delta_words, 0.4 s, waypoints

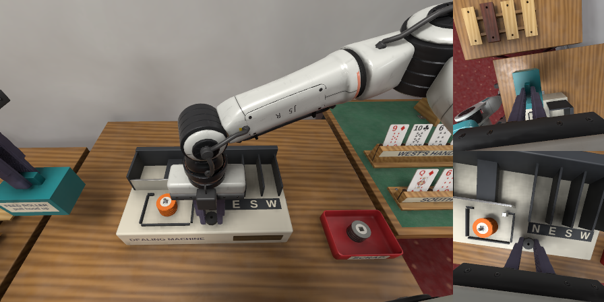R -34 444 208, 0 100 0, 100 0 2, 27. L -365 302 217, 0 100 0, -2 0 100, 13. Base. Head -11 47. Camera 528, 0 73 68, 100 0 0

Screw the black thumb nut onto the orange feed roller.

R left 15 up 32 away 4 ccw 9 close 9 L right 0 tipaway 0 close 13 B500500500 E496499
